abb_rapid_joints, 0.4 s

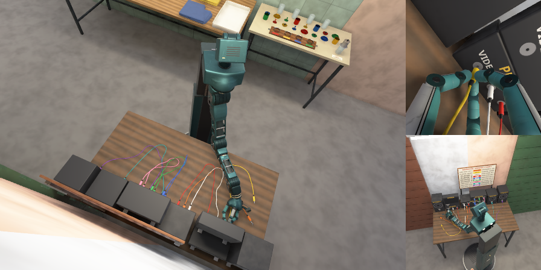R joints -15 20 74 0 -37 79, 695 69 42, 85 -42 -31, -25 -85 47, 6, tips 0 -12 151, 9 5 150, -10 6 151. Torso joints 616. Base. Camera 807 -231 1374, -46 12 -88, 6 99 11
MoveAbsJ [-15.0,20.4,74.0,0.1,-37.2,78.6], vmax, fine, tool0;
g_MoveTo 6.3;
Set_thumb [0.0,-12.1,151.3];
Set_index [9.5,5.5,150.3];
Set_middle [-9.7,5.6,151.0];
Set_torso [615.6];
Set_base [0.0,0.0,0.0];

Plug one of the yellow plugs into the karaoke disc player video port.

MoveAbsJ [-14.5,21.3,72.7,0.9,-36.8,77.9], vmax, fine, tool0;
g_MoveTo 5.0;
Set_thumb [0.0,6.4,140.3];
Set_index [-12.1,-6.0,134.8];
Set_middle [13.3,-7.9,133.4];
